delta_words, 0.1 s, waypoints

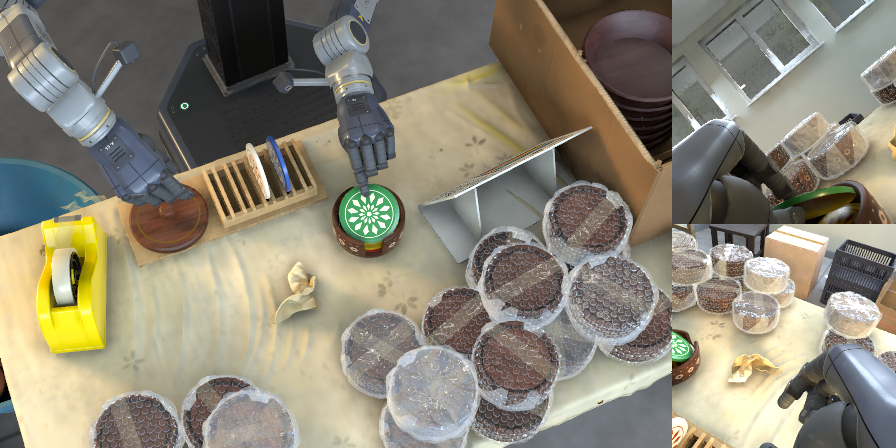R -244 1227 794, 39 89 23, 50 0 -87, 19, tips 15 23 125, 15 71 126, 6 43 75, -10 41 66, -21 39 59. L 20 1323 839, 18 71 -68, -11 70 70, 0, tips 15 -34 125, 17 -51 125, 7 -45 63, -10 -43 56, -22 -42 51. Camera 1408, -2 86 51, 100 2 0

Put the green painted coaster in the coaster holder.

R down 1 near 1 open 1t500500500i500500500m500500500r500500499l501500499 L down 15 away 5 tipaway 4 tipleft 1 open 3t501503500i499498501m500500500r500500500l500500500
